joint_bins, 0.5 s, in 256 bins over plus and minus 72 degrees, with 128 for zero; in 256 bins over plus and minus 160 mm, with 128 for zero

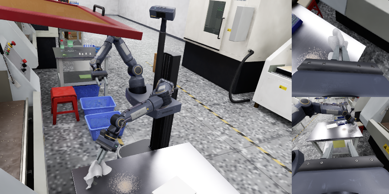R joints 7 27 15 108 62 47 -121, 472 7 1091, 16 93 -34, 99 -17 0, 46. L joints 42 65 49 49 -81 41 25, 731 501 898, 60 21 -77, 32 -95 0, 7. Torso joints 524. Camera 1095 1296 1686, -56 -71 -43, -81 58 9

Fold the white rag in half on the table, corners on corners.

128 128 128 128 128 128 128 106 120 152 131 90 137 124 101 12 128
